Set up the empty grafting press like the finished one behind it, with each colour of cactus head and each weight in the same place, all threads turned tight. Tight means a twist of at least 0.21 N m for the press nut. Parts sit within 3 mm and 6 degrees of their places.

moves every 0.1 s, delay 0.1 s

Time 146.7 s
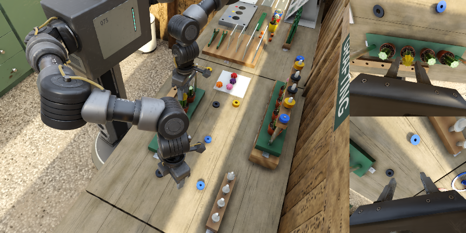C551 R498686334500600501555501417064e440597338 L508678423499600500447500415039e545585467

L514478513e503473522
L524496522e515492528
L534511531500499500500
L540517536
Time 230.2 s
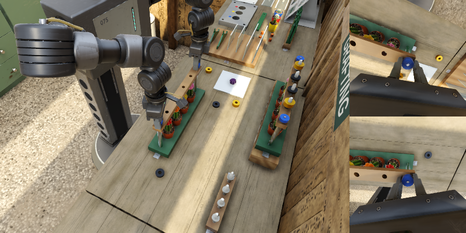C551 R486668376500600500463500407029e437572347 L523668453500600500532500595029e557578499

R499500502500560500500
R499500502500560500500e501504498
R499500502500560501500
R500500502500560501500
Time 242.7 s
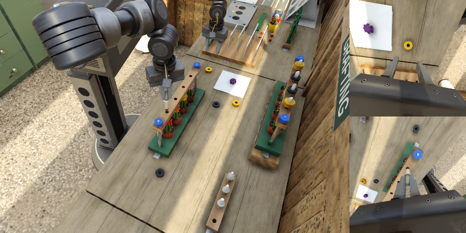C551 R492650390500600500405500468011e454562345 L546684500500600500414500552048e545590555

R500511501
R500513500
R500514500
R500516500
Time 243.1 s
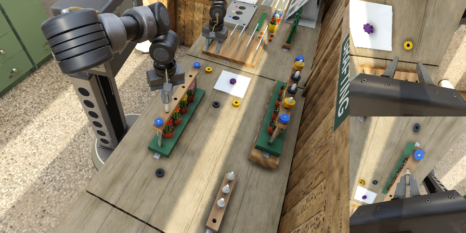C551 R492656390500600500405500468011e457565344 L546684500500600500414500552048e545590555

R500516500
R500515500
R500514500
R499510500
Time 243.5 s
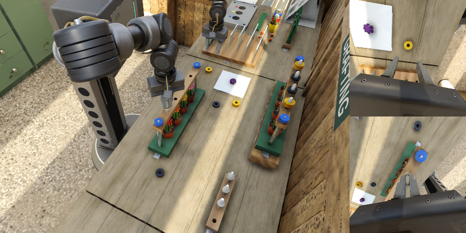C551 R492662390500600500405500468011e460569343 L546684500500600500414500552048e545590555

R499506500
hold
hold
hold
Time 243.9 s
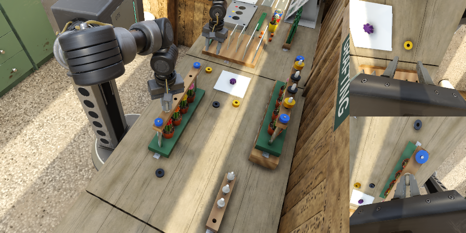C551 R492664390500600500405500468011e461570343 L546684500500600500414500552048e545590555

R500499500500500500517
hold
hold
hold
hold
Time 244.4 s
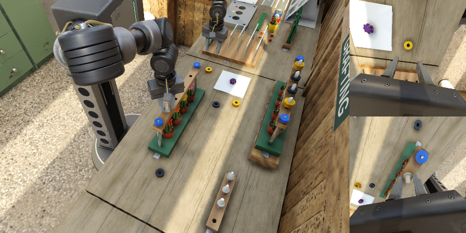C551 R492664390500600500405500468028e461570343 L546684500500600500414500552048e545590555

hold
R500499501
R500497501
R500489500e493491502
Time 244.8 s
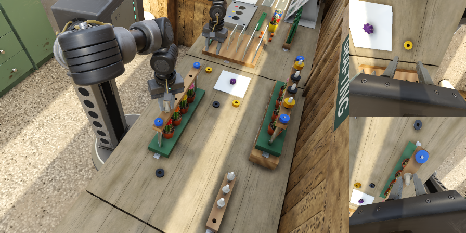C551 R492663390500600500405500468028e461570343 L546684500500600500414500552048e545590555

R501477499e486484503
R504471494e483484502
R510472486
R518484476
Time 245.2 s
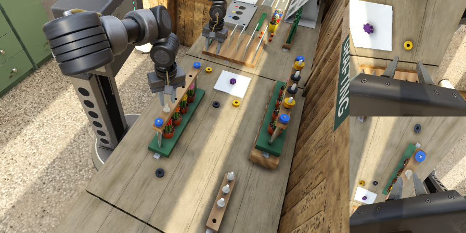C551 R494653388500600500405500468028e455564343 L546684500500600500414500552048e545590555

R527502466
R532516459
R533522457500500500500e510518493
R532524457e512517495
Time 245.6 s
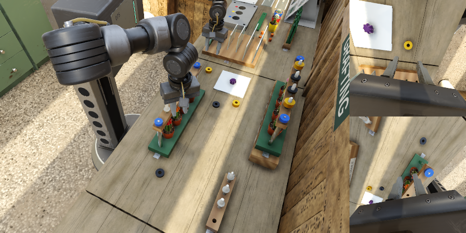C551 R507657372499600501405500468028e456570340 L546684500500600500414500552048e545590555

R531524458e514517497
R532524459e517517499
R533524458e519519500
R533524457e521525499
